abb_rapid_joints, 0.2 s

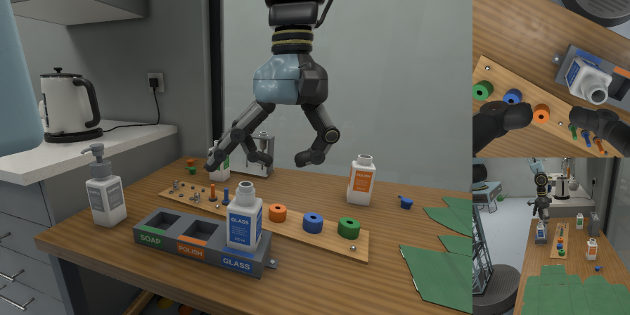R joints 27 33 12 131 -22 17 -107, 518 -138 198, 1 0 -100, -34 94 0, 37, tips 0 -31 158, 30 122 159, 0 29 160, -30 122 160. Torso joints 644. Base. Camera 130 -193 339, 89 33 -32, 35 -94 0
MoveAbsJ [27.5,32.7,12.1,131.2,-21.6,17.2,-106.6], vmax, fine, tool0;
g_MoveTo 37.1;
Set_thumb [0.0,-31.4,158.0];
Set_index [30.3,122.3,159.0];
Set_middle [0.0,29.0,159.9];
Set_ring [-30.3,121.6,159.7];
Set_torso [644.0];
Set_base [0.0,0.0,0.0];

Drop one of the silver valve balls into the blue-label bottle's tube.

MoveAbsJ [33.9,35.2,13.9,125.8,-22.3,20.6,-111.5], vmax, fine, tool0;
g_MoveTo 36.8;
Set_thumb [0.0,-31.3,158.1];
Set_index [30.3,124.4,157.2];
Set_middle [0.0,28.7,159.9];
Set_ring [-30.3,124.2,157.3];
Set_base [0.1,0.0,0.0];
